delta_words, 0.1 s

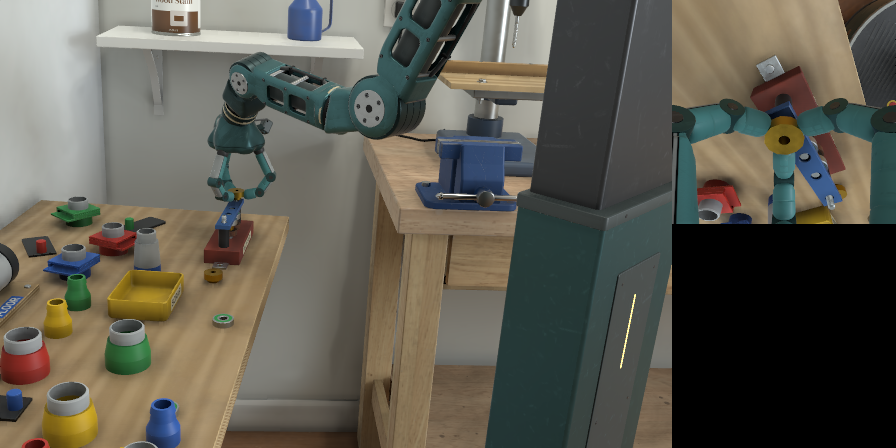R -157 430 1344, 1 100 -1, 51 -1 -86, 24, tips 0 -20 135, 18 10 136, -18 10 136. Base. Camera 501, 2 33 94, 100 -6 0

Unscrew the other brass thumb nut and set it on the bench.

R left 1 up 1 tipaway 1 ccw 1 tipleft 1 open 1t500499500i501500500m499500500 B500500500
